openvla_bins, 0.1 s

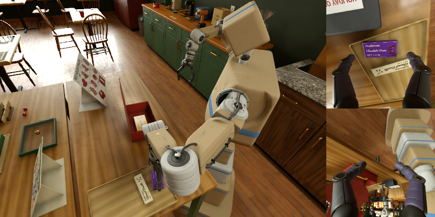R 154 -206 1225, -18 94 30, 92 27 -27, 66, tips 0 -42 146, 0 41 146. L -29 310 802, -3 75 66, 18 65 -73, 123, tips 0 70 146, 0 -70 147. Base. Camera 825, 2 -75 -66

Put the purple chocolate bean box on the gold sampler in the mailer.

128 128 128 128 128 128 134 128 128 128 128 128 128 128 129 129 128 128 128 250 128 128 128 128 128 128 128 128 128
